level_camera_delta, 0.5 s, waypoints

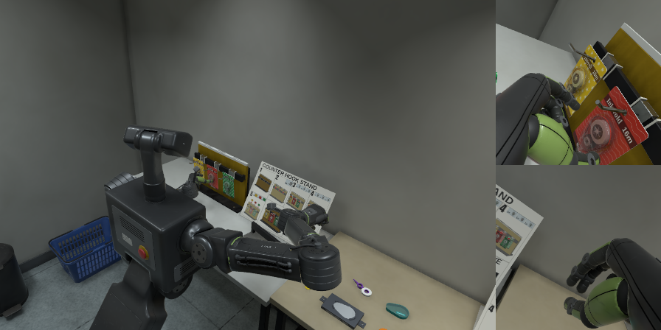R 288 771 997, 36 87 34, 63 -50 60, 11, tips 15 34 124, 24 60 126, 6 60 125, -10 40 66, -21 39 60. L -171 912 1527, 63 33 70, 74 -1 -67, 39, tips 15 -10 124, 15 -84 126, 6 -44 74, -10 -41 65, -22 -39 59. Base. Camera 1829, 2 47 88, 100 -5 0

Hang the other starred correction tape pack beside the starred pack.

R500500500500500500501t500501500i500500500m500500500r500500500l500500499 L495499494500500500499t500500500i500499500m500500500r500500501l500500500 B500500500
